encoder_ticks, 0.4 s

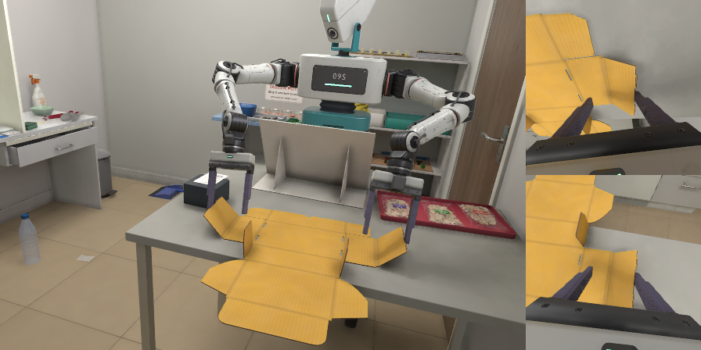R joints 91 31 -117 67 89 -45 -141, 672 -236 62, 41 7 -91, 3 -100 -7, 97. L joints 83 34 -100 72 73 -55 -131, 659 218 62, 41 -5 -91, -4 100 -7, 98. Torso joints 389. Base. Camera 1628 119 531, -91 -24 -33, -28 96 6
3088,2406,719,2808,3064,1540,446,97,2991,2432,907,2866,2881,1426,554,98,389,0,0,2048

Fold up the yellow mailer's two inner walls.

3086,2392,743,2815,3116,1558,449,30,2980,2410,941,2868,2908,1446,572,35,388,0,0,2048
